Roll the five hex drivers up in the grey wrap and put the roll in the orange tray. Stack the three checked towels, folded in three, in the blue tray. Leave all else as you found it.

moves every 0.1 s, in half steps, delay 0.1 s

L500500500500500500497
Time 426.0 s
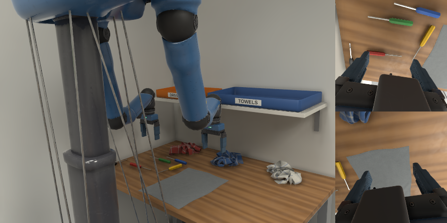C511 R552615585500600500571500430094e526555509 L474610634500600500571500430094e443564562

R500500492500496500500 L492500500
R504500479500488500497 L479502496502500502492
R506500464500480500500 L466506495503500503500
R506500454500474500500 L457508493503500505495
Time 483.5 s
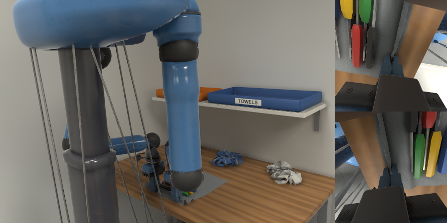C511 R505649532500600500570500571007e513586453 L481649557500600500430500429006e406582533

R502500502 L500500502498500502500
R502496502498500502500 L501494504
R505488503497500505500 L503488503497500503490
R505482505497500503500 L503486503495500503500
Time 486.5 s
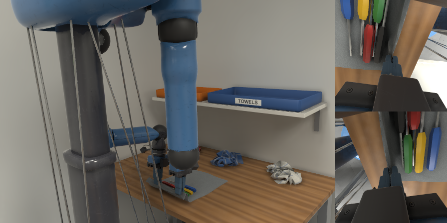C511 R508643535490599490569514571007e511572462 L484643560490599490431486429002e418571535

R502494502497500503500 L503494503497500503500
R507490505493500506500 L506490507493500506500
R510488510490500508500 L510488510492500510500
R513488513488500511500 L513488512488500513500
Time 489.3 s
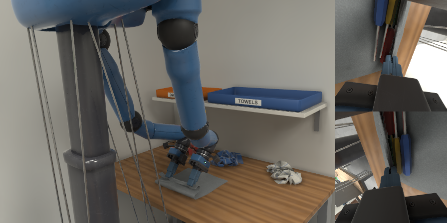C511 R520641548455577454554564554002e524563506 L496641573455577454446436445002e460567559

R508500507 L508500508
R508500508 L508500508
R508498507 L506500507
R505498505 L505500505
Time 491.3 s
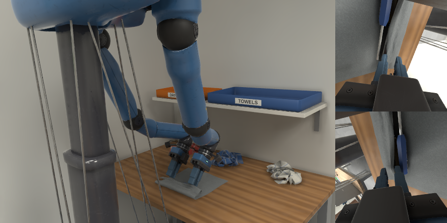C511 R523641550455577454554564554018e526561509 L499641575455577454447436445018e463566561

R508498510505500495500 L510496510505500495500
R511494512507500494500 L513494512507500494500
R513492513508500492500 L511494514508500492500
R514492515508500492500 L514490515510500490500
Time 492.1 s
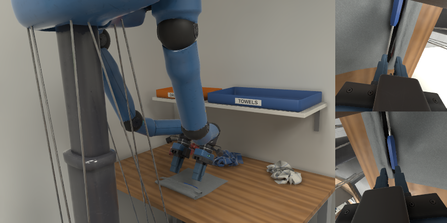C511 R528638556464586464561551561018e524563505 L504638581464586463440449439018e460567559

R502490500508500492500 L502490502508500492500
hold
hold
R500500502500500500500
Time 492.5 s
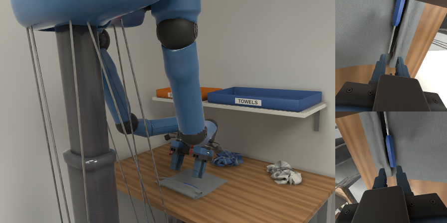C511 R529635556470591470564542565024e522566500 L505635581470591470437458435024e456569556

hold
hold
hold
hold
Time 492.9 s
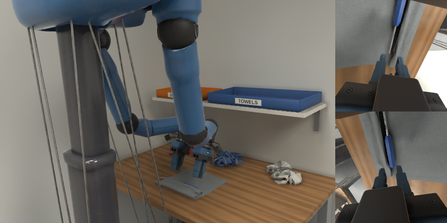C511 R529636557470591470564542565024e522566499 L505636582470590470437457435024e456569556

R488502492505500495511 L491500488505500495511
R474504483512500489532 L480502474512500489532
R461502474517500484500 L469504462517500484500
R454502467520500479540 L463504455520502479540
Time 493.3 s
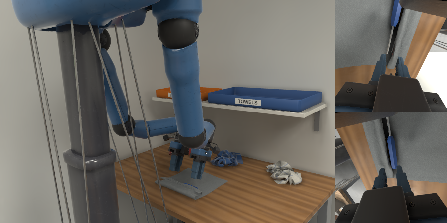C511 R526636555474593474565537566024e519568494 L503636579474593473435463434024e451571552

R455504463522500479540 L462504455522500479540
R459506462520500481540 L462506459522500481540
R466514465520500481500 L465512463520500481531
R468520468519500484515 L468520466518500482521
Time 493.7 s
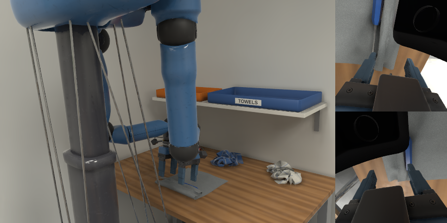C511 R516637547489599489569515570078e513572475 L494637569489599489431485430073e430572540

R478522476514500489500 L478524476512500487500
R489524488508500492500 L489524488507500492500
R495520495 L497520497503500495500
R500516500 L500516500
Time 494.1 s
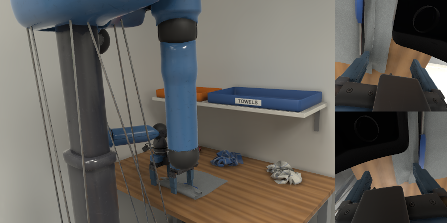C511 R511642542500600500570500571093e512572462 L489642564500600500430500429094e416570535

R506510507 L506508507
R511504512 L511502512
R511500512 L511502512
R510498510 L510500510
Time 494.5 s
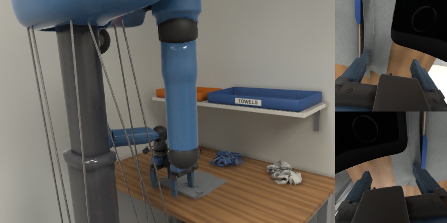C511 R512644543500600500570500571093e512572464 L491644565500600500430500429094e418571535

R510500510 L511498512
R511500512 L511500512
R511498512 L510500510
R510498510 L510500510
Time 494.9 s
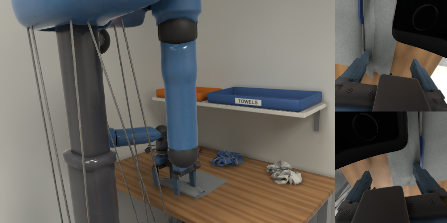C511 R515644545500600500570500571093e512573467 L493644568500600500430500429094e421571536

R508500508 L508498508
R505500505 L506498507
R503500503 L503500503
hold
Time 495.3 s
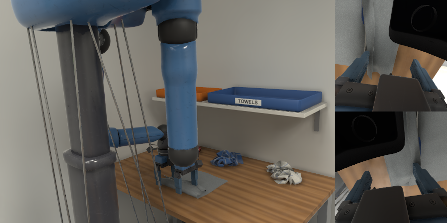C511 R517644547500600500570500571093e512573469 L495644570500600500430500429094e423572537

R500500500
hold
hold
hold
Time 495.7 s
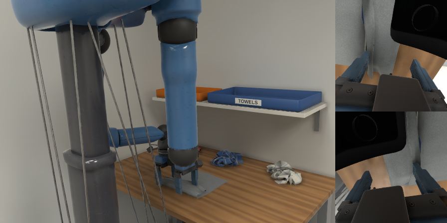C511 R517644548500600500570500571093e512573469 L495644570500600500430500429094e423572537

R503498503 L502498502
R508496507 L505496505
R510496510 L508496508
R511498512 L511498512
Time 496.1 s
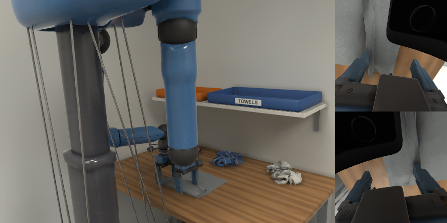C511 R518644548500600500570500571093e512572469 L495644570500600500430500429094e424572537

R513500513 L513500513
R513502513 L513502513
R513504513 L513502512
R511504512 L510504510
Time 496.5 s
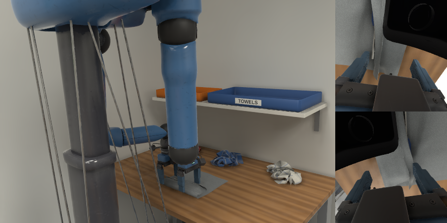C511 R520644551500600500570500571093e512572473 L498644573500600500430500429094e427572539

R506508507 L506508507
R503510503 L503510503
R500512500 L500512502
R500514500 L500514500
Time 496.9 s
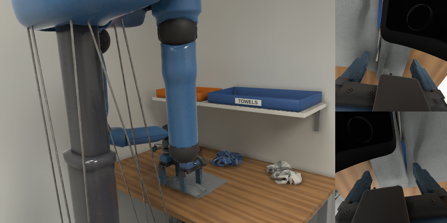C511 R522646553500600500570500571093e513572475 L500646575500600500430500429094e429572540

R500512500 L500514500
R500510500 L500510500
hold
hold
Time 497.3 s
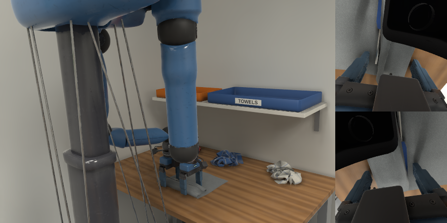C511 R522648553500600500570500571093e513572475 L500648575500600500430500429094e430572540

L500500498
hold
L500500500
hold
R500500500500500500495 L500500500500500500495
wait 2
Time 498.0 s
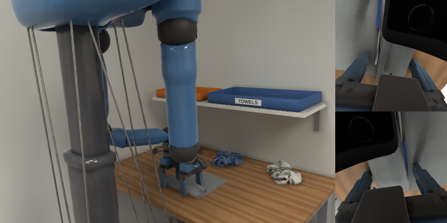C511 R522649553500600500570500571093e513572475 L500649575500600500430500429094e430572540

hold
hold
L500500500500500500497
R500500498500500500495 L498500498500500500495
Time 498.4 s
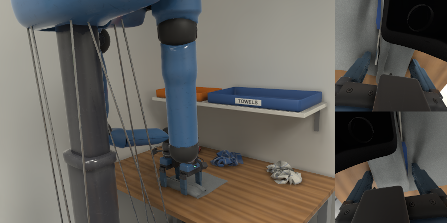C511 R522649553500600500570500571088e513572475 L500649575500600500430500429086e430572540

R497500497 L497498497500500500495
R495500495500500500495 L495498495500500500495
R492498493 L495500495500500500495
R494498493500500500495 L494500493500500500495
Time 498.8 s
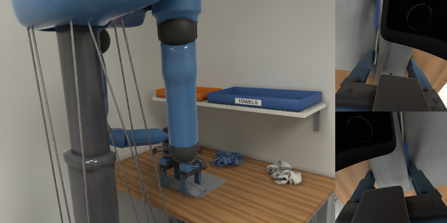C511 R522649552500600500570500571079e513572475 L499649574500600500430500429079e429572540

R495500495 L494498493500500500495
R495500495500500500495 L495498495500500500495
R494500493 L495500495500500500495
R494500493500500500495 L494500493500500500495
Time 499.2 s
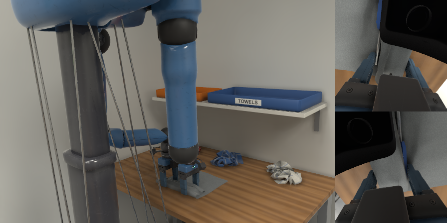C511 R520648551500600500570500571069e512572473 L498648573500600500430500429069e428572539

R494500493 L495500495500500500495
R494500493500500500495 L495500495500500500495
R495500495 L495500495500500500495
R495498497500500500495 L495500495500500500495
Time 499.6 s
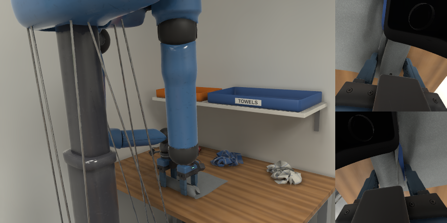C511 R519649549500600500570500571059e512572472 L497649571500600500430500429059e426572538

L498500498500500500495
R500500498500500500495 L500500500500500500495
L500498500500500500495
R500500500500500500495 L500498500500500500495
